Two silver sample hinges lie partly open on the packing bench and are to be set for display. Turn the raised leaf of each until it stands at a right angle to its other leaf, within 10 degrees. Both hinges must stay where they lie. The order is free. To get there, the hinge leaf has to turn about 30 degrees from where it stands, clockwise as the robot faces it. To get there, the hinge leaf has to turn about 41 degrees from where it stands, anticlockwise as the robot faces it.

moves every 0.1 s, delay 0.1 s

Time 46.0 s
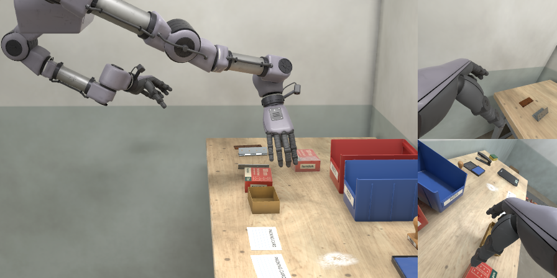C518 R555646676514598513511512401096t515488623i526605624m505606625r484606622l460602603e480563656 L462632780573567509494520402096t515512623i526395624m505394625r484394622l460398603e349581752

hold
Lm500502500
Lm500519499r501511501l500502501
Lm500544485r504542494l505524507
Lm500554462r505562467l511553495
Li500501500m500539457r503548448l512559467
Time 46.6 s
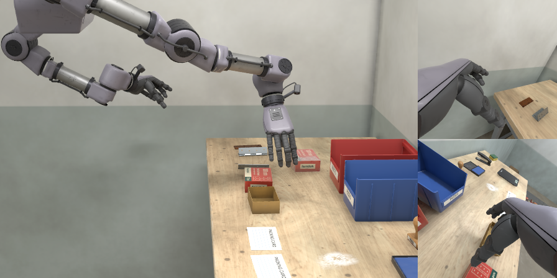C518 R555646676514598513511512401096t515488623i526605624m505606625r484606622l460602603e480563656 L462632780573567509494520402079t515512623i526395624m505441607r488440612l467428609e349581752

Lm500516471r501520459l507536454
Lr500503479l501508467
Li500499500m500501494r500500492l499498486
Li500501501m500500495l500499494
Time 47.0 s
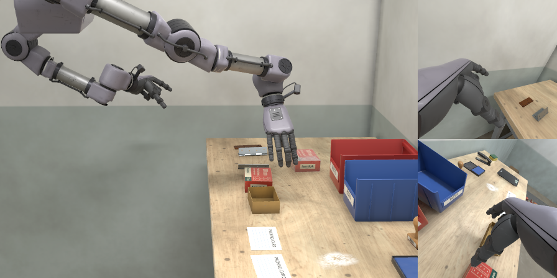C518 R555646676514598513511512401096t515488623i526605624m505606625r484606622l460602603e480563656 L462632780573567509494520402071t515512623i526395624m505457578r489460568l473462563e349581752

L505501500500501500500t500497501i499508501
L514504500500503501500t500493501i499512501
L527508500501506502500t500490501i499512500
L541511499502509503500t500490501i499510500
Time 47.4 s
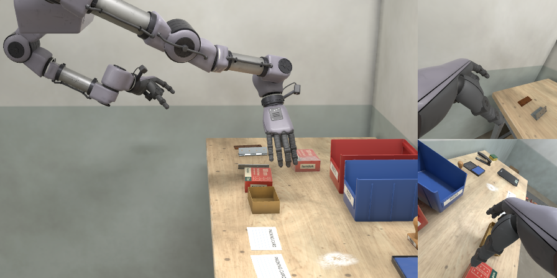C518 R555646676514598513511512401096t515488623i526605624m505606625r484606622l460602603e480563656 L468634780573568507490520403058t515505624i525408626m505457574r489460566l473463560e353584753

L549513499502511504500t500490500i499510500
L552514499502512504500t500490500i499510500
L551515500502512504500t500490500i499510500
L551516500502513505500t500490500i500505500
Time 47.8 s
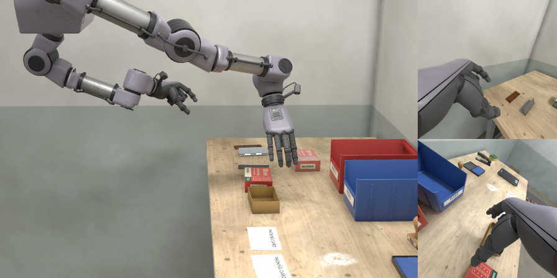C518 R555646676514598513511512401096t515488623i526605624m505606625r484606622l460602603e480563656 L489640779569572497473522406039t515492625i523421626m505457574r489460566l473463560e370595754

L551516499502514505500t500490500i500505500
L550516499502515505500t500501500i500502500
L550517500503516506500t501490499i499515497m500500498r500500498l500500499
L551518500503517506500t500501500i500501500m500500501r500500499l500499500
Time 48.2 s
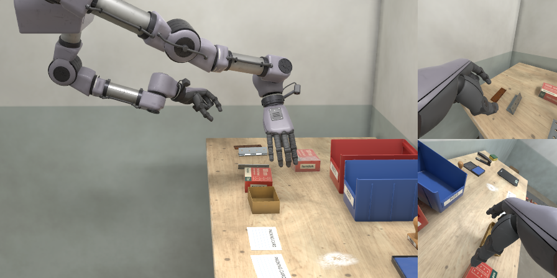C518 R555646676514598513511512401096t515488623i526605624m505606625r484606622l460602603e480563656 L510647778562577485452522415028t515485625i523428625m505457574r489460566l473463559e389603754

L550520500503519507500t499498500m500500501l500500501
L548522500504521508500t499500500r500500501l500500501
L545522501505523509500t500498500
L540523500505525509500
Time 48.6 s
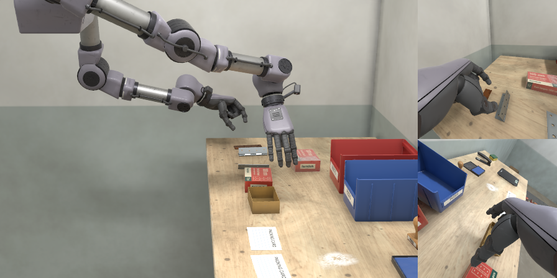C518 R555646676514598513511512401096t515488623i526605624m505606625r484606622l460602603e480563656 L530657778547584473427520435026t515483624i523426626m505457574r489460566l473462560e412605756

L531521500504524508500
L521518499503522508500
L511514499503517507500
L505510500503513505500
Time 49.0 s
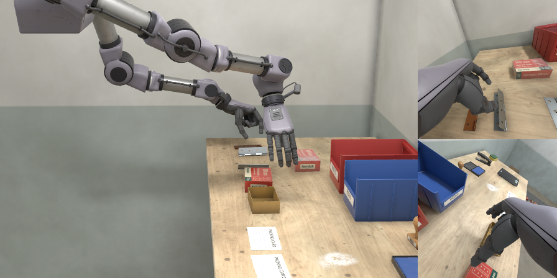C518 R555646677514598513511512401096t515488623i526605624m505606625r484606622l460602603e480563656 L539665777527590466408513463026t515482625i523426626m505457574r489460566l473462560e429601761

L502506500502509503500
hold
L500501500
hold
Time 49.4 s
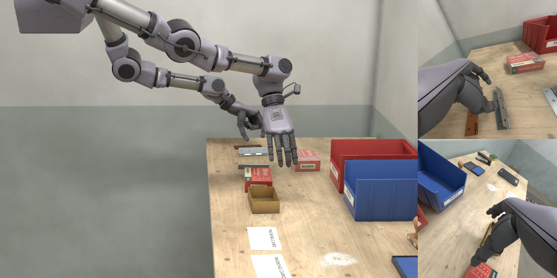C518 R555646676514598513511512401096t515488623i526605624m505606625r484606622l460602603e480563656 L540666778523591465406512468026t515482625i523426626m505457574r489460566l473462560e432600762

hold
L500500500500501500500
hold
hold
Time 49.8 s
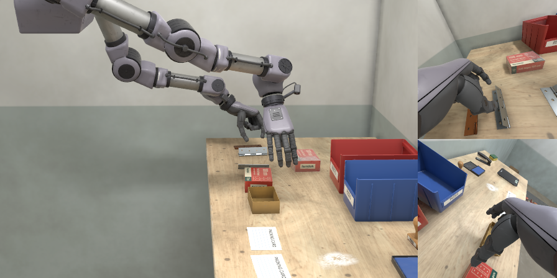C518 R555646676514598513511512401096t515488623i526605624m505606625r484606622l460602603e480563656 L540666777523591465406512469026t515482625i523426626m505457574r489460566l473462560e433600762

hold
L501507500
L502514501
L503519499500501500500
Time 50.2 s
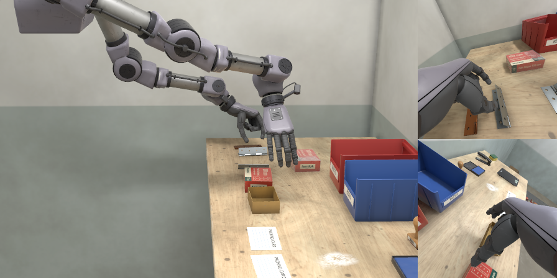C518 R555646676514598513511512401096t515488623i526605624m505606625r484606622l460602603e480563656 L540670778523591465406512469026t515482625i523426626m505457574r489460566l473462560e435599762

L502520498
L501518497
L500513497
L501508498
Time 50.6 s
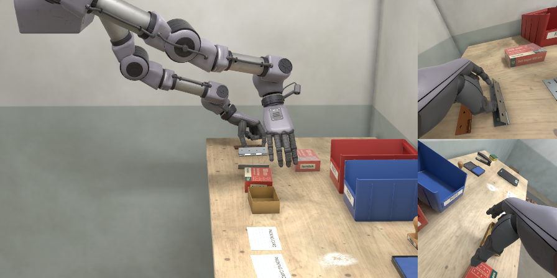C518 R555646676514598513511512401096t515488623i526605624m505606625r484606622l460602603e480563656 L541676777523591465405512470026t516482625i523426626m505457574r489460566l473462560e440598760

hold
L499504499
hold
Lt498498500
Lt497498500
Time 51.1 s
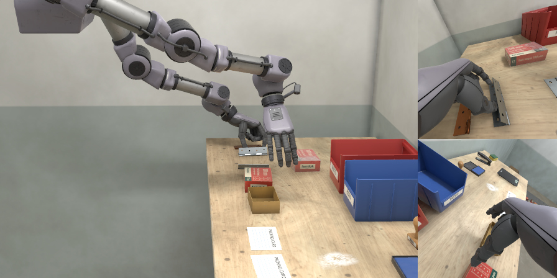C518 R555646677514598513511512401096t515488623i526605624m505606625r484606622l460602603e480563656 L541676777522591465405511470027t517483625i523426626m505457574r489460566l473462560e441597760

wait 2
L499503497500503500500t496497500
L499503497500506499500
L499503497500510497500
L499502496501512495500t497498499
